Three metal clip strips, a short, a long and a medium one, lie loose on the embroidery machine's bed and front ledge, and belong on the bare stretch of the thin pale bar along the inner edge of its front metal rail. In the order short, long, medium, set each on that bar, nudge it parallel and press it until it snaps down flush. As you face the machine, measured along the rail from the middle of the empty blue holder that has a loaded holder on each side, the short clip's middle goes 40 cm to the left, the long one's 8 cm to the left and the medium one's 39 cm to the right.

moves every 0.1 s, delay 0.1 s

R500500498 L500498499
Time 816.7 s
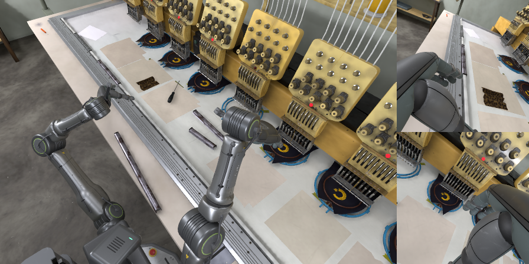C550 R551673377500600500580500560114t518487647i525624648m505625649r485625645l467623622e505683311 L412707488552555565579497438114t518513647i525376648m505376649r485375645l467377622e337726426

R500499498e501500502
R500497498e500498501 L500495498e501498502
R499493498e499493501 L500492498e501495503
R499488498e500490501 L500487498e501490502
R499484498e500485501 L500483498e501486502
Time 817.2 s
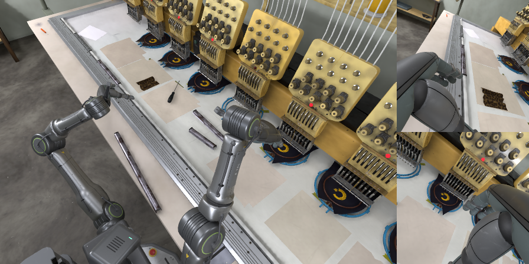C550 R551671377500600500580500560114t518487647i525624648m505625649r485625645l467623622e505681312 L412705488552555565579497438114t518513647i525376648m505376649r485375645l467377622e337724426

R500480498e501481501 L500479499e501482502
R500476498e503479502 L500475499e501477502
R500471498e509480505 L500470499e500472499
R500468498e512479506 L500467498e500466495
R500464498e509476505 L500463498e499461490
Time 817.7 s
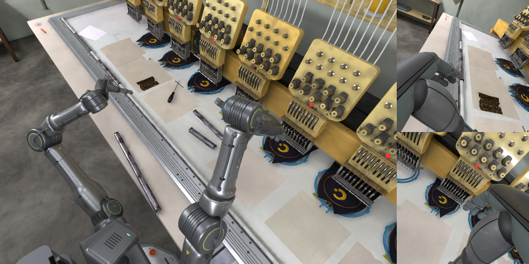C550 R550663377500600500580500560114t518487647i525624648m505625649r485625645l467623622e506675312 L412696488552555565579497439114t518513647i525376648m505376649r485375645l467377622e337717426

R500464498e505473502 L500463498e499461491
R499465498e501471501 L500464498e500465495
R499468498e500471501 L500467498e501471501
R500468499e500471501 L500468499e501471502
R500469499e500471501 L500469499e501472503
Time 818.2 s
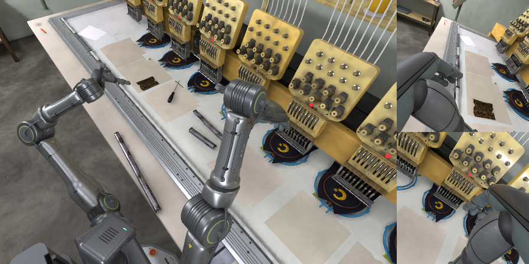C550 R550649377501600501580499560114t518487647i525624648m505625649r485625645l467623622e509663313 L412683488552555565579497439114t518513647i525376648m505376649r485375645l467377622e337702423

R500467499e500470501 L500467499e501469500
R500467498e500470501 L500467498e501470500
R500467498e500470501 L500467498e501470500
R500467498e500470501 L500468498e501471501
R500469499e500471501 L500469499e501473504
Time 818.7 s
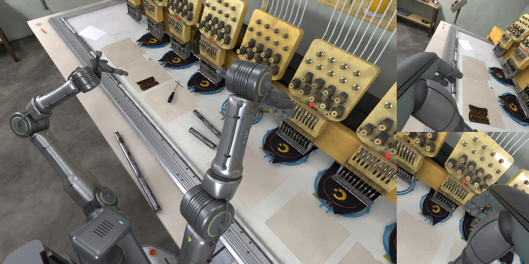C550 R550637377501600501580499560114t518487647i525624648m505625649r485625645l467623622e509651313 L412670488552555565579497439114t518513647i525376648m505376649r485375645l467377622e337689422

R500469499e500471501 L500469499e501473504
R500468499e500471501 L500468498e501472503
R500468499e500471501 L500467498e501470501
R500467498e500470501 L500467498e500469500
R500468498e500471501 L500468498e501472503
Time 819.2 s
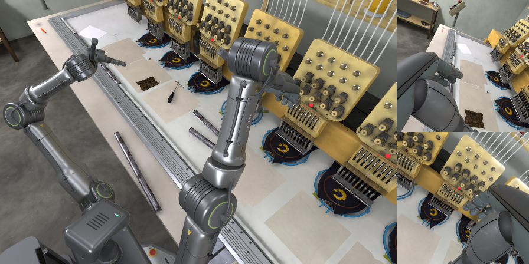C550 R550624377501600501580499560114t518487647i525624648m505625649r485625645l467623622e509638313 L412658488552555565579497438114t518513647i525376648m505376649r485375645l467377622e337677423

R500468498e500471501 L500469498e501472503
R500468499e500471501 L500469499e501472503
R500468499e500471501 L500468499e501471501
R500468498e500471501 L500467498e501471501
R500468498e500471501 L499467498e501471502
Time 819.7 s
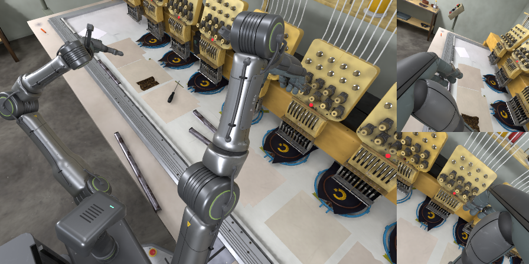C550 R551612377501600501580499560114t518487647i525624648m505625649r485625645l467623622e509626313 L412645489552555565579497439114t518513647i525376648m505376649r485375645l467377622e337664423

R500469498e500471501 L499468498e501472503
R500468498e500470501 L500468498e501470501
R500469498e500471501 L500469498e501471502
R500468498e500471501 L500468498e501471502
R500468498e500471501 L500468498e501472502
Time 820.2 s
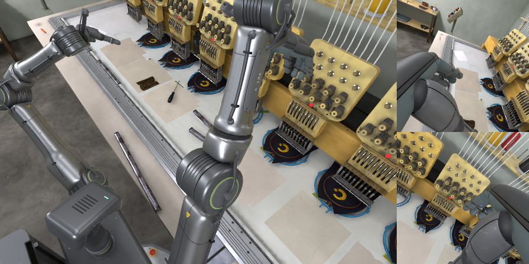C550 R551599377501600501580499560114t518487647i525624648m505625649r485625645l467623622e509613313 L412633488552556565579497439114t518513647i525376648m505376649r485375645l467377622e337652423

R499467498e500471501 L500467498e501470501
R499467498e500470501 L500467498e501470500
R500468498e500471501 L500468498e501471502
R500469498e500471501 L500468498e501472503
R500469498e500471501 L500469498e501473504
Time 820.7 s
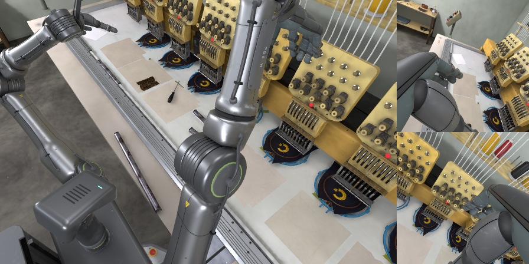C550 R551586377501600501580499560114t518487647i525624648m505625649r485625645l467623622e509598313 L412619488552555565579497439114t518513647i525376648m505376649r485375645l467377622e337637423

R500471498e500471502 L500470499e501475507
R500474498e493467499 L500473498e503481513
R500477498e488468496 L499476498e503485514
R499482498e489474497 L499481498e502488510
R498486498e495484499 L499485499e502489505
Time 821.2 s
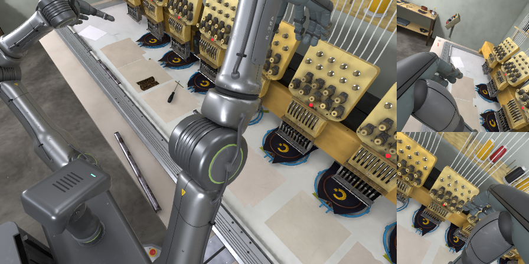C550 R551576377500600500580500560114t518487647i525624648m505625649r485625645l467623622e507588312 L412610488552555565579497438114t518513647i525376648m505376649r485375645l467377622e337630426

R499491497e499492501 L500490498e501492502
Re501497502
hold
hold
hold
hold
